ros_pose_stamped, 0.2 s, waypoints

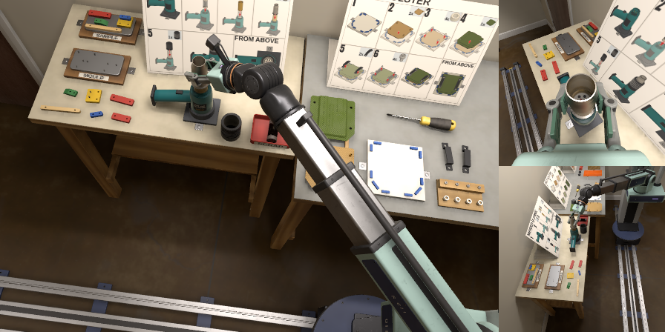R 711 -613 994, 73 -40 -55, -48 -88 0, 40. Base. Camera 566 11 1860, -2 -40 -92, -99 -12 7
pose: {position: {x: 0.7113, y: -0.6134, z: 0.9936}, orientation: {x: 0.851, y: -0.220, z: 0.461, w: 0.119}}
gripper: {position: 0.0401}
base: {forward: 0.0000, left: 0.0000, turn_left: 0.000}

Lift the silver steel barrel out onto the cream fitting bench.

pose: {position: {x: 0.7112, y: -0.6134, z: 1.0332}, orientation: {x: 0.852, y: -0.219, z: 0.461, w: 0.119}}
gripper: {position: 0.0013}
base: {forward: -0.0001, left: 0.0000, turn_left: 0.000}
